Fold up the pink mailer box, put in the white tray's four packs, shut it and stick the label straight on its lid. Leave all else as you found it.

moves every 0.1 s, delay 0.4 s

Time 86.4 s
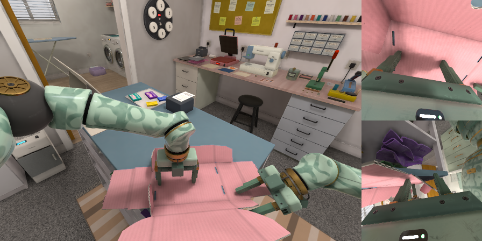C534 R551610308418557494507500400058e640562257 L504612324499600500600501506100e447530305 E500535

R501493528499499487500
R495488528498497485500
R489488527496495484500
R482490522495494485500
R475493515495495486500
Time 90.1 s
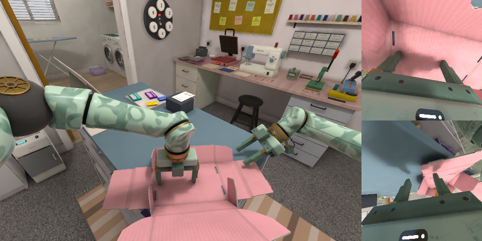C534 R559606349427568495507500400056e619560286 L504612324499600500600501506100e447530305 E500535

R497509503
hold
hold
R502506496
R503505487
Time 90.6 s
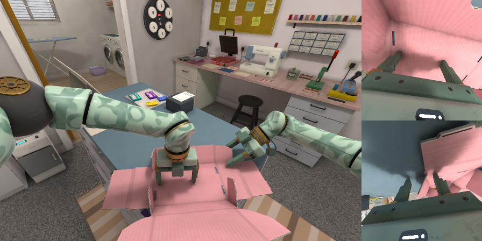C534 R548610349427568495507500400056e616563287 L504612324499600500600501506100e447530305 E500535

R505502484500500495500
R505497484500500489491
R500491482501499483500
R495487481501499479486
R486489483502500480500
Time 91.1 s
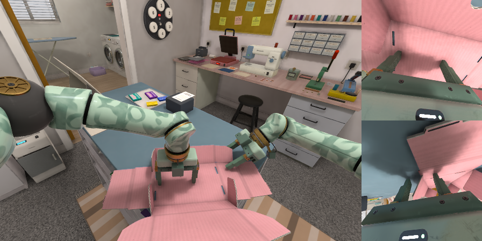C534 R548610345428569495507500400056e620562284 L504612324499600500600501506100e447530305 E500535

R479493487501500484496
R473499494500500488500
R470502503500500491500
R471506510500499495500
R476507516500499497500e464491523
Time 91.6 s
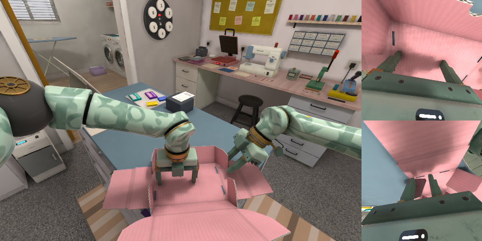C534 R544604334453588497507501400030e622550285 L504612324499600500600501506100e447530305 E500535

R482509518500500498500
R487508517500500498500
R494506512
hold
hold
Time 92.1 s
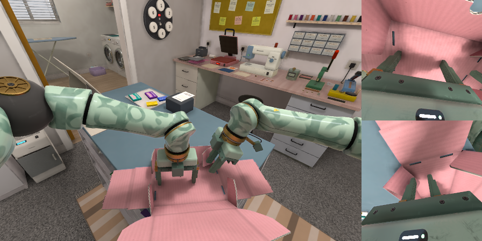C534 R529605336465594498507500400030e608547295 L504612324499600500600501506100e447530305 E500535

R501503503
hold
hold
R513496501499500500470
R527491500499500501500
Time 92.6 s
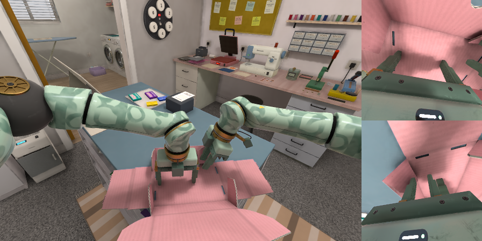C534 R527606339466594498507500400030e605548297 L504612324499600500600501506100e447530305 E500535

R540493502
R545497503499500502500
R541488498499500501500
R531476490499500498538
R512469483500500492500
R495469481501500488540
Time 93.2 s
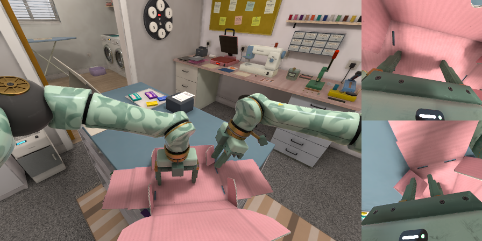C534 R541602338465593498507500400028e616546290 L504612324499600500600501506100e447530305 E500535

R486475485500500488540
R486482490500500490540
R492492496500500494540
R498499500500500498518
hold
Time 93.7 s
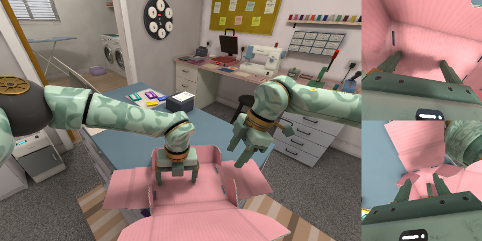C534 R546586329477597499507500400061e620534287 L504612324499600500600501506100e447530305 E500535

R501503503499499500500
hold
hold
hold
R497510502499500500500
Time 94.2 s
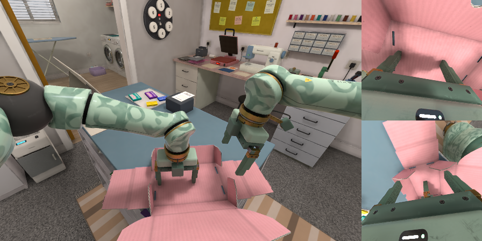C534 R543584327483599499507500400110e617531289 L504612324499600500600501506100e447530305 E500535

R494519500498500500500
R495521500
R497517501
R499514501499500501500
R500512502
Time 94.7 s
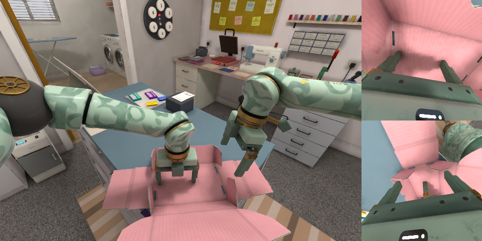C534 R542587326483599498507499400110e616533290 L504612324499600500600501506100e447530305 E500535

R501509504
R501509504499500500492
R501510504498499499500
R501511505498499499479
R501512505498500500500
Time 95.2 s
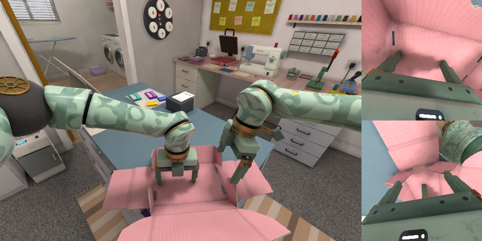C534 R541592326482598497507498400109e615536291 L504612324499600500600501506100e447530305 E500535

R501511505497500500485
R501513505
R501512505497500500484
R501514505
R501513505498500500486 L500512501499500502491
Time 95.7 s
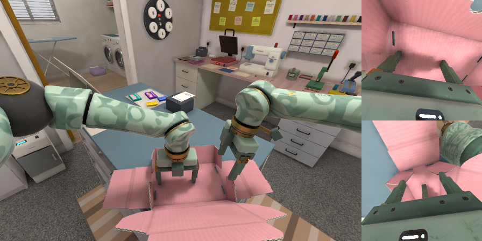C534 R541593327483598494508496400070e614536291 L504612324499600500600501506100e447530305 E500535

R500516505 L500501502
R500515505501500500487 L498487502498500502483
R500517504503500500500 L492468505495500501500
R501515502503501500490 L482458506490500499490
R501518502503501500500 L468466509483499498500
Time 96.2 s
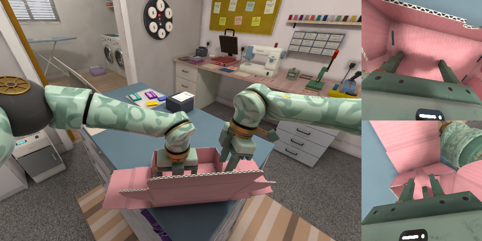C534 R540595327483598492508494401039e613538292 L504612323498600500600502506091e447530305 E500535

R500518502502500500493 L459478510479499497495
R501519502 L463486509481499498500
R501518503500500500500 L474491508486500498500
R501519503 L488497507492500499500
hold
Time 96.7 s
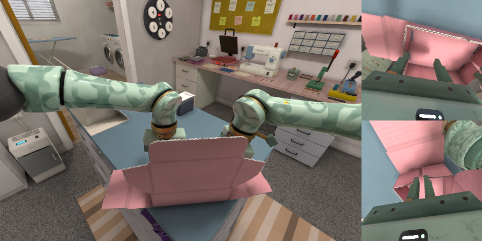C534 R540599327482598498507500400004e614540291 L491595325501598478600501507060e437523302 E500535

L500503505499500501500
hold
L501504504
L501513501
L502523497
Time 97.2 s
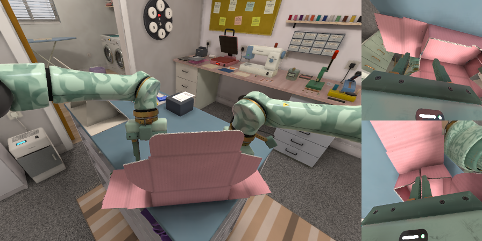C534 R540599328482598499507500400005e614540292 L484591326503594466600500507060e435523302 E500535

L502529494
L502530493499500501493
L503527495
L504522498500500500487e480503495
L503513501
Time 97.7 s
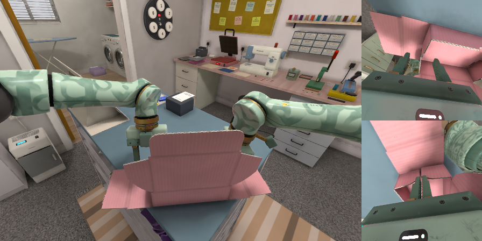C534 R540599328482598499507500400005e614540292 L484599323502594466600500507060e434527303 E500535

L502506503500500500472
L502503505
hold
hold
L501503505499500500488
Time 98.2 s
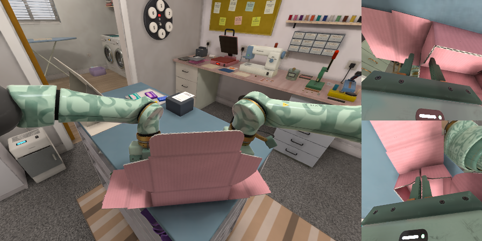C534 R540599328482598499507500400005e614540292 L485607320502594466600500507011e433531303 E500535

hold
hold
L500507504
R501517503 L500510504
R499512503
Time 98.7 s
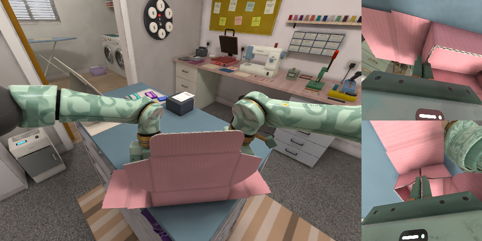C534 R540599328482598499507500400004e614540292 L486607321502594466600500507002e434531304 E500535

R496505504499500499500
R495495506495499499500 L500510504499500500500
R497486509492498500500
R512483512493493500500
R527486514495486500495
R542492516498480501500
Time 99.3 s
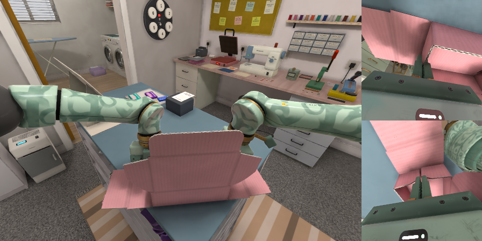C534 R539598328483599497508498400004e612539293 L485607320502594466600500507002e433530303 E500535

R550498516502475502500
R546504511505471505500
R534507504507468508500
R526510499509467510500
R521511497509468511500
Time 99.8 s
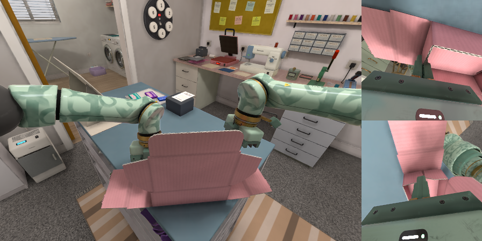C534 R551591333485598486531491405000e615534290 L486607320502594466600500507002e434530303 E500535

R520511497509469512500
R520511496509469512500
R521511496509468512500
R521511496509468512500
R520514495508469514500
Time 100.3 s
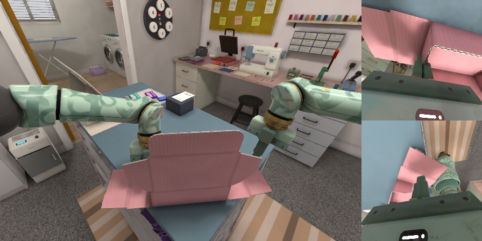C534 R567594332476597491578513439000e627537280 L486607320502594466600501507002e434530303 E500535

R519519494507472517500
R514532494502480524500
R509544494496489529500
R502544496494495529500
R495535497495497525500
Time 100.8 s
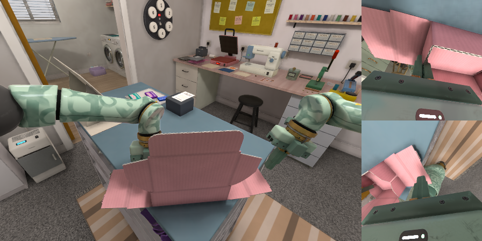C534 R578599328459591489591540494000e635543271 L486607320502594466600500507002e434530303 E500535

R486522499497498517500e495514503
R482512501498499511500e498505501
R489506503
R498504504
R502504504
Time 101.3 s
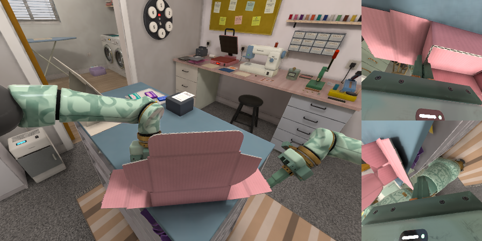C534 R579617324425562478563578504000e631559273 L486607320502594466600501507002e434530303 E500535

hold
hold
hold
hold
R502504503
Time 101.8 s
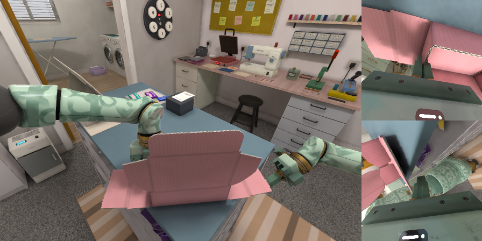C534 R574618324421557477558582504000e631560274 L486607320502594466600501507002e434530303 E500535

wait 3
R501491505500500500500
R499477505500500499500
R496467506501501496500
R491464507502502493500
R485464508502503490500
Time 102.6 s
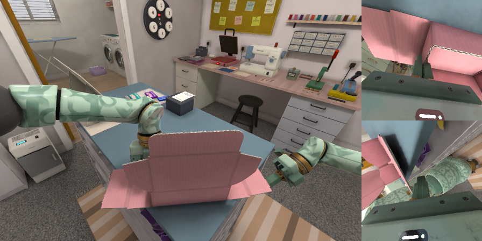C534 R574616323421557477558582504000e631559273 L486607320502594466600501507002e434530303 E500535

R481467508503503489500
R476470509504503487500
R473474509505503486500
R468480508505503484500
R466485507505503482500e478469525
